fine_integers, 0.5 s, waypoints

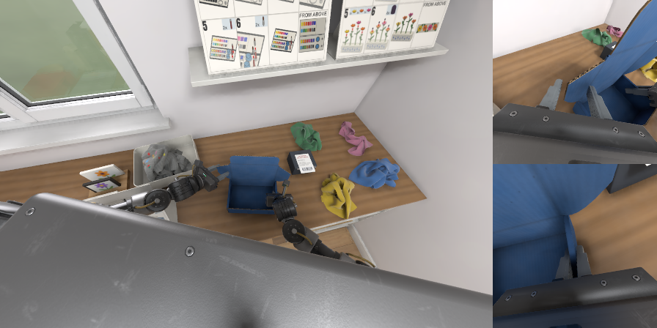R 443 -63 44, 59 10 -80, 17 -98 0, 9. L 459 202 154, 76 -45 -46, -51 -86 0, 48. Base. Head 12 58. Camera 117 15 807, 52 11 -85, 21 -98 0
44272,-6271,4426,-29167,-2559,-9793,899,45880,20153,15397,23851,-6564,14435,4792,0,0,0,2091,10122

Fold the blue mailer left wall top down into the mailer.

44315,-6340,4137,-29202,-2572,-9697,30,45461,17785,14430,26653,-613,16038,4792,5,2,0,2110,10094
